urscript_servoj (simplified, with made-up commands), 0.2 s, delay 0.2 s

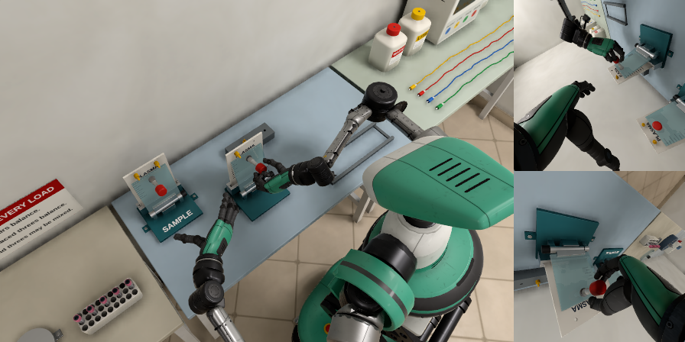R joints 101 22 -85 120 41 -82 -41, 503 58 191, 95 -18 -24, -3 74 -68, 35, tips 15 22 125, 23 72 126, 6 72 125, -10 41 66, -21 39 59. L joints 99 109 -72 121 154 -44 -136, 469 327 327, 95 -18 -25, 19 98 1, 96, tips 15 27 114, 21 -121 115, 4 -122 115, -13 -122 112, -28 -117 92. Torso joints 199. Base. Camera 79 531 1201, 36 -38 -85, -76 -65 -3
right: servoj([1.7544, 0.3771, -1.4902, 2.0940, 0.7102, -1.4296, -0.7120])
right: rq_move(161)
right: set_thumb([0.015, 0.022, 0.125])
right: set_index([0.023, 0.072, 0.126])
right: set_middle([0.006, 0.072, 0.125])
right: set_ring([-0.010, 0.041, 0.066])
right: set_little([-0.021, 0.039, 0.059])
left: servoj([1.7366, 1.9075, -1.2517, 2.1112, 2.6955, -0.7705, -2.3654])
left: rq_move(0)
left: set_thumb([0.015, 0.027, 0.114])
left: set_index([0.021, -0.121, 0.115])
left: set_middle([0.004, -0.122, 0.115])
left: set_ring([-0.013, -0.122, 0.112])
left: set_little([-0.028, -0.117, 0.092])
set_torso([0.199])
set_base([0.000, 0.000, 0.0000])

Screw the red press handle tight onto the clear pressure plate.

right: servoj([1.9756, 0.0996, -1.6257, 1.7798, 1.1436, -1.7074, -1.3315])
right: set_index([0.024, 0.072, 0.126])
left: servoj([1.7359, 1.9077, -1.2559, 2.1113, 2.6970, -0.7697, -2.3698])
left: set_thumb([0.015, 0.028, 0.113])
left: set_ring([-0.013, -0.123, 0.112])
left: set_little([-0.029, -0.118, 0.092])
set_torso([0.200])
set_base([0.000, 0.000, 0.0002])
